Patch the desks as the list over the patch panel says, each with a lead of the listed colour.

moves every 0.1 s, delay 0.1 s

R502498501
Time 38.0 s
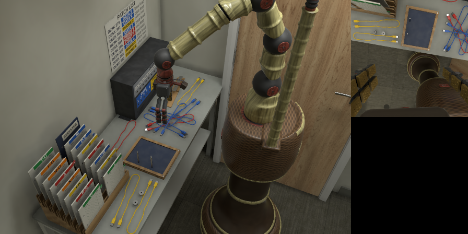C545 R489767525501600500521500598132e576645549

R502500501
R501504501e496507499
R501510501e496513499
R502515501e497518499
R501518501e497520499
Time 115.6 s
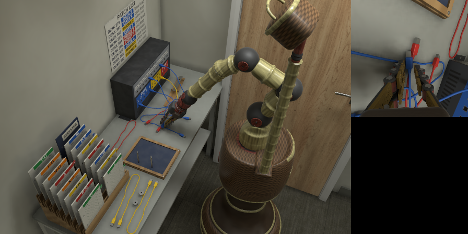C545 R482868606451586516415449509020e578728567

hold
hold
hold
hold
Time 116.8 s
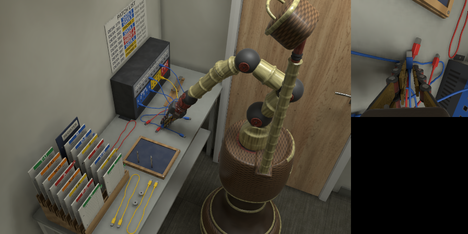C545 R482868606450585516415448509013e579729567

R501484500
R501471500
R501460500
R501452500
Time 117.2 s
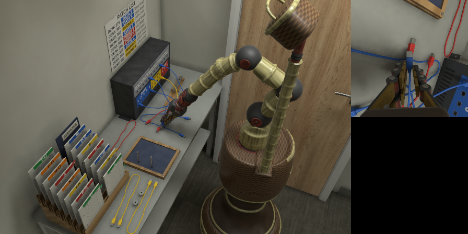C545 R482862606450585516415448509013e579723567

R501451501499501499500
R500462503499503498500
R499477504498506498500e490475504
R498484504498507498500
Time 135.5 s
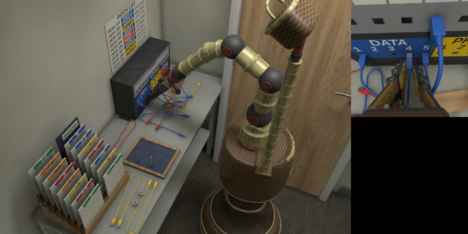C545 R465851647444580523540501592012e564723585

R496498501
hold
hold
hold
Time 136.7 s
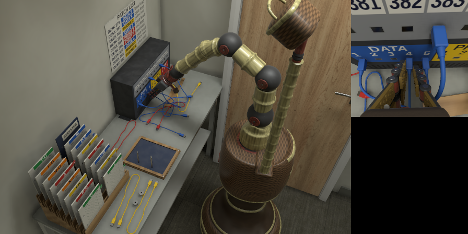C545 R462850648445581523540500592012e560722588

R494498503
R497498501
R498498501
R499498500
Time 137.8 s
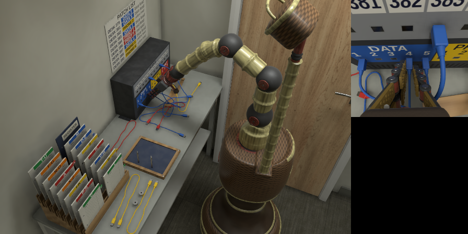C545 R462850648445580524540500592012e561722587

hold
hold
hold
hold
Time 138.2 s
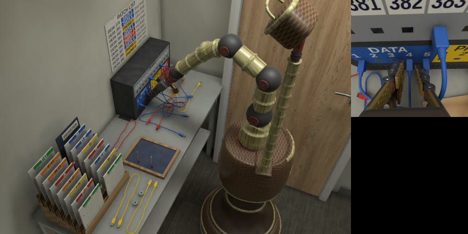C545 R461851648444580524540501592024e562723586

R503496499
R505491497
R511482495
R518473492
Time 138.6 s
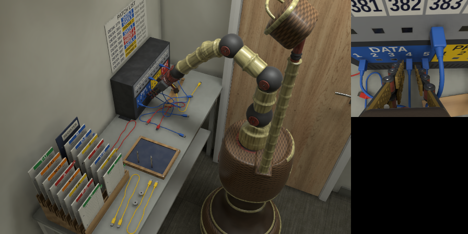C545 R462849648444580524540501592024e563722586

R520463491
R518457491
R512452493
R506450496
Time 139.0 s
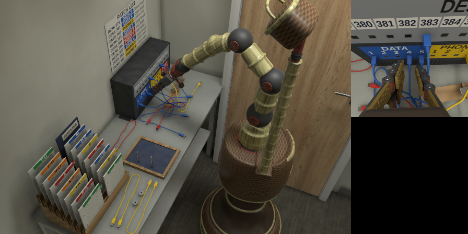C545 R470834645444579524540501592024e572710580

R501453496499496498500
R499461493498489495500
R498473488498481491500
R495484483498472487500
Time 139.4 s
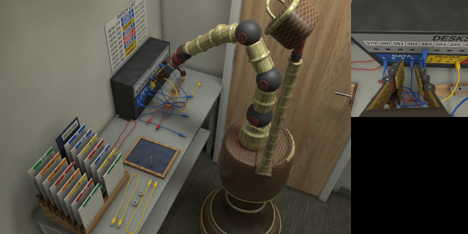C545 R471815642445581519533500594024e577699576

R493494479499465483500
R491498476500461482500
R490500473503460482500
R491501472506460483500
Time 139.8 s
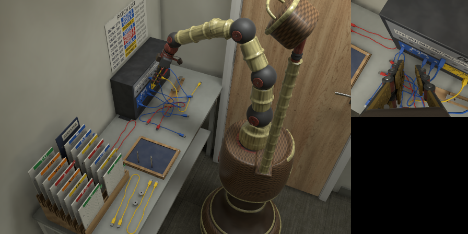C545 R468811634462592494484499599024e570700581

R492505473507464485500
R493513476507469488500
R495525481507476492500
R497538487505484495500
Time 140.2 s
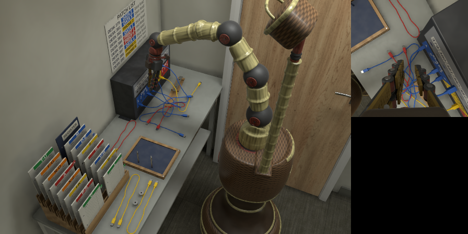C545 R464814623489599490435500576024e557704582

R499544492503491497500
R499543496502494498500
R500534497501496499500
R501522498501497500500
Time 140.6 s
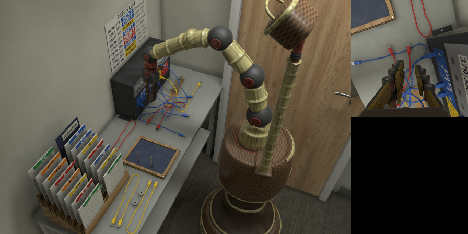C545 R463833619496600495423500563024e548710583

R502511498
R501503499
Re494498502
hold
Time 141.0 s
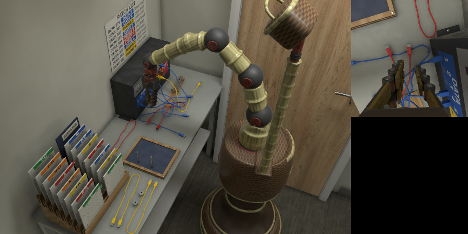C545 R463840618497600496421500561024e546713583

hold
hold
R501504497501500500500
R500511494502499499500
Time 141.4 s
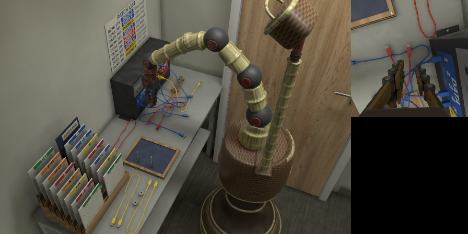C545 R463840618497600496421500561024e545712584

R498522491502498498500
R497530490502498498500
R498535494502499499500
R499534498
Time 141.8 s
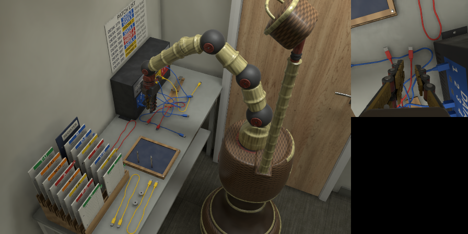C545 R462849615499600498420500560024e540716583

R499530501
R500526503
R501520502
R501514501
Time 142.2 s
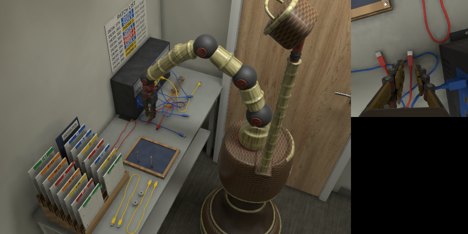C545 R461864615500600499420500560024e534723586

R500508500
R501504500
R501501500
hold
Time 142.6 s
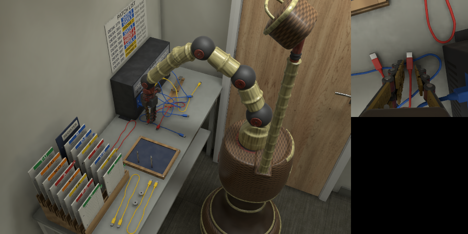C545 R461869615499600499420500560024e532725587

hold
hold
R501498499500500500476
hold
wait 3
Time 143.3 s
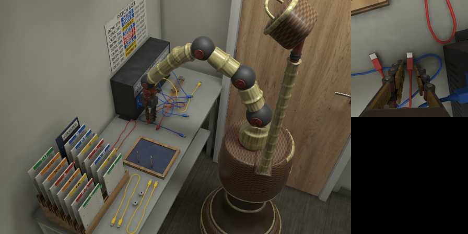C545 R461869615499600499420500560024e531726587

hold
hold
hold
hold
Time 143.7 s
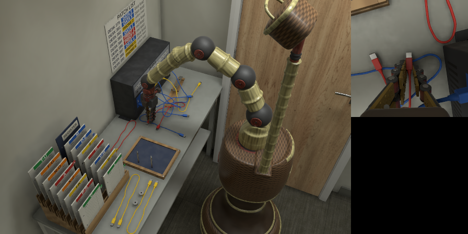C545 R461869615499600499420500560013e531726587

hold
hold
hold
R502492499
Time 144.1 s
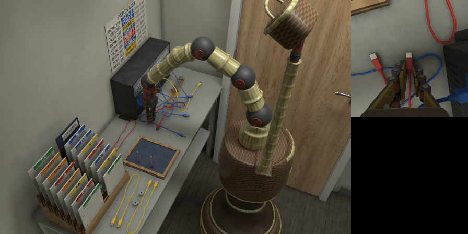C545 R461869615499600499420500560012e531726587

R503483499
R505469498
R507459496
R508450496
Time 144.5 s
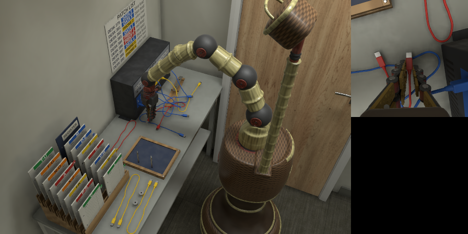C545 R462862615499600499420500560012e535721585

R509446496
R510444498500501499500
R509444501500502499500
R508445505499504500500
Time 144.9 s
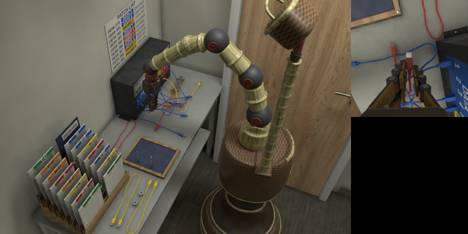C545 R465840614499600500420499560012e547710580

R507447510498507501500
R509454519497512501500
R511463527497517502500
R515477537496523504500
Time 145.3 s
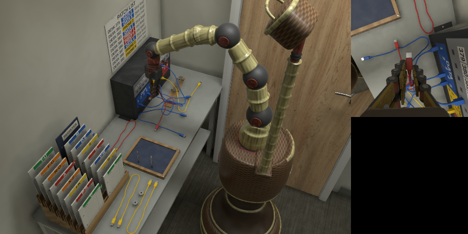C545 R469818618497600498427500568012e557703578

R519488544496528506500
R521495549496531507500
R522497551497532508500
R522498551498532508500
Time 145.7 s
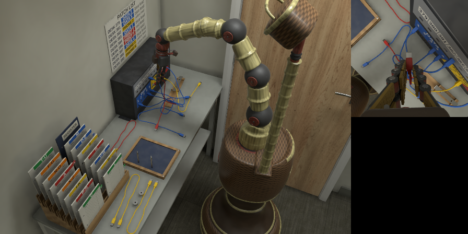C545 R476812637487599494460501592012e564702584

R521499549500532508500
R520499548501532508500
R519500547502532508500
R512506542502527506500
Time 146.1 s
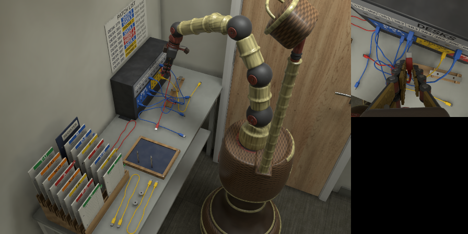C545 R484812659473596501508501600012e570702589

R504514534502521505500
R493523525502513503500
R485526516502506501500
R485521509
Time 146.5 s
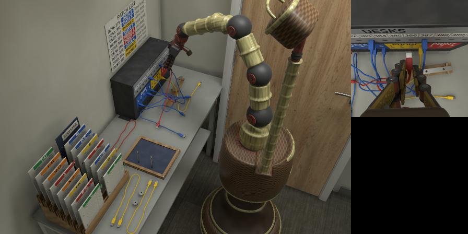C545 R486819675468594512540502592012e569705596

R490513504
R496504500501500501500
hold
hold
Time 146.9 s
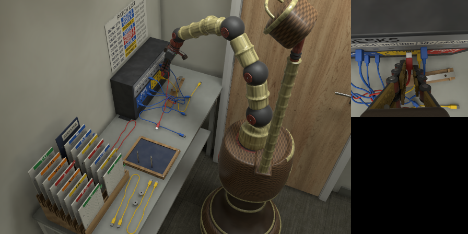C545 R481826678468594514541501591012e564709600

hold
hold
hold
R497497500500500499500
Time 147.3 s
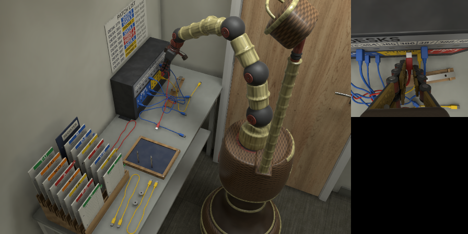C545 R481826678468594514541501591012e564709600

R495497501499500498500
R494498501
R495498501
R497498501
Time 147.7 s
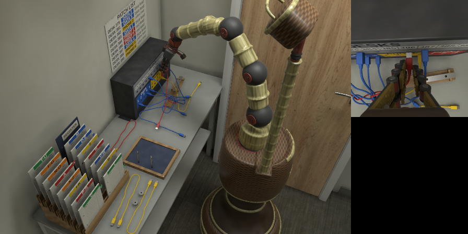C545 R479826679470595513541501591012e562710601

R497498501
R496499502
R494499502
hold
